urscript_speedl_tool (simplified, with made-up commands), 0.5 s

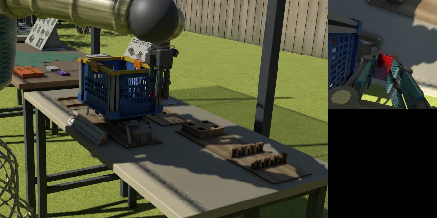R 2 360 1506, 1 100 0, 52 -1 -86, 25. Base. Camera 562, 1 27 96, 100 -5 0

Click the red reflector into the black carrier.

speedl(in_tool([-0.075, -0.051, 0.114, 0.02, 0.01, -0.04]), a=5)
rq_move(255)
set_base([0.000, 0.000, 0.000])
